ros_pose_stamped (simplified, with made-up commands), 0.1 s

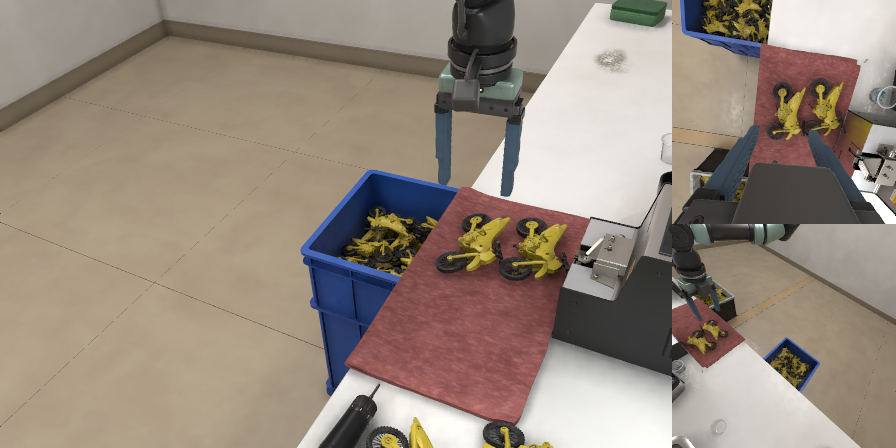R 452 -259 868, 0 0 -100, 76 -65 0, 64. Camera 169 -836 1314, 15 77 -62, 96 -26 -9
pose: {position: {x: 0.4522, y: -0.2589, z: 0.8677}, orientation: {x: -0.908, y: -0.418, z: -0.001, w: 0.001}}
gripper: {position: 0.0640}

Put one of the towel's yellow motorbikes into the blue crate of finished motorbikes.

pose: {position: {x: 0.4522, y: -0.2588, z: 0.8479}, orientation: {x: -0.908, y: -0.418, z: -0.001, w: 0.001}}
